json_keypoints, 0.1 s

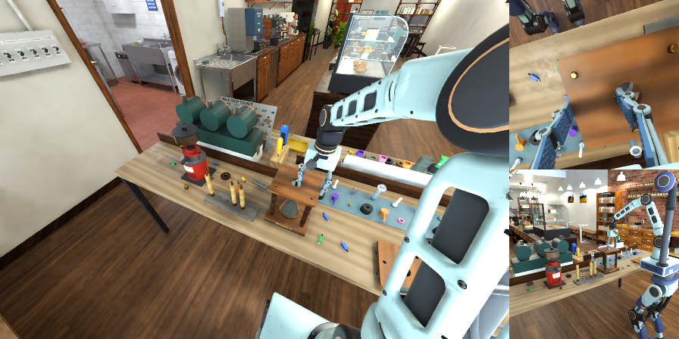R 467 153 229, 0 0 -100, 1 100 0, 71. Base. Head 25 44. Camera -5 170 724, 65 30 -69, 42 -91 0
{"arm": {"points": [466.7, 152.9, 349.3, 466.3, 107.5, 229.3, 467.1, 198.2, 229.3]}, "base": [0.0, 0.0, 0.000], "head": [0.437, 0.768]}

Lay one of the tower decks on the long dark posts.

{"arm": {"points": [466.7, 152.5, 344.8, 466.3, 112.6, 224.7, 467.1, 193.0, 224.9]}}
